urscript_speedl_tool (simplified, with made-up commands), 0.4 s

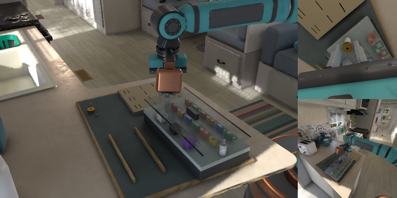R 46 500 881, 0 100 1, 100 0 2, 33. Camera 608, -1 51 86, 100 3 0

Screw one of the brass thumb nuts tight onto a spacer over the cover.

speedl(in_tool([0.001, 0.002, 0.001, 0.01, 0.01, -1.94]), a=5)
rq_move(179)
